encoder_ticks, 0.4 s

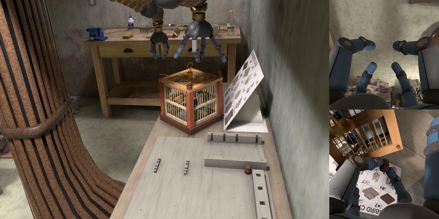R joints -3 81 -94 77 82 -84 13, 631 227 282, 0 0 -100, 38 92 0, 17, tips 0 -18 178, 124 0 174, 0 19 178, -121 0 175. L joints 40 64 85 53 -66 -78 37, 367 940 107, -1 0 -100, 67 -74 -1, 60, tips 0 40 179, 40 0 179, 0 -40 178, -40 0 178. Torso joints 494. Camera 584 -1123 673, -9 89 -44, 100 7 -7
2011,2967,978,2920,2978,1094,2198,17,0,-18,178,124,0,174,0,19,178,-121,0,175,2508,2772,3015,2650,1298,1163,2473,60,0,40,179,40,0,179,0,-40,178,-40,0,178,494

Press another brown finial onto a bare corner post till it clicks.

1988,2967,967,2945,2979,1102,2070,2,0,-9,173,129,0,170,1,6,171,-121,0,175,2510,2770,3016,2646,1299,1166,2475,60,0,40,178,40,0,179,0,-40,178,-40,0,178,497
